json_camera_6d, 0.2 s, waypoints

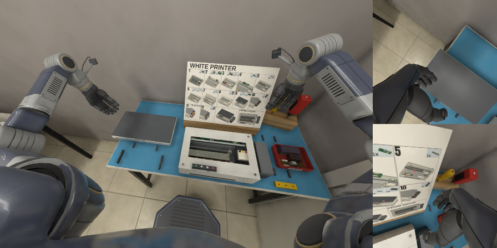R 374 -84 549, -32 74 59, 74 -20 65, 62, tips 15 8 124, 21 86 125, 4 86 125, -13 85 121, -28 88 109. L -354 -87 623, 74 58 35, 54 -18 -82, 65, tips 15 -7 124, 21 -86 126, 3 -87 125, -12 -87 122, -27 -88 109. Base. Camera 1430, 0 -60 -80
{"right": {"position": [0.374, -0.084, 0.549], "rotation": [-0.596, -0.642, 0.482, 0.737, -0.198, 0.647], "gripper": 0.062, "thumb": [0.015, 0.008, 0.124], "index": [0.021, 0.086, 0.125], "middle": [0.004, 0.086, 0.125], "ring": [-0.013, 0.085, 0.121], "little": [-0.028, 0.088, 0.109]}, "left": {"position": [-0.354, -0.087, 0.623], "rotation": [0.411, -0.797, 0.442, 0.535, -0.181, -0.825], "gripper": 0.065, "thumb": [0.015, -0.007, 0.124], "index": [0.021, -0.086, 0.126], "middle": [0.003, -0.087, 0.125], "ring": [-0.012, -0.087, 0.122], "little": [-0.027, -0.088, 0.109]}, "base": [0.000, 0.000, 0.000]}

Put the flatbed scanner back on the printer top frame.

{"right": {"position": [0.323, -0.073, 0.549], "rotation": [-0.509, -0.680, 0.528, 0.758, -0.063, 0.649], "gripper": 0.062, "thumb": [0.015, 0.008, 0.124], "index": [0.021, 0.086, 0.125], "middle": [0.004, 0.085, 0.125], "ring": [-0.013, 0.085, 0.121], "little": [-0.028, 0.088, 0.109]}, "left": {"position": [-0.368, -0.087, 0.641], "rotation": [0.232, -0.803, 0.549, 0.519, -0.375, -0.768], "gripper": 0.065, "thumb": [0.015, -0.007, 0.124], "index": [0.021, -0.086, 0.126], "middle": [0.004, -0.088, 0.125], "ring": [-0.012, -0.086, 0.122], "little": [-0.028, -0.089, 0.109]}, "base": [0.000, 0.000, 0.000]}
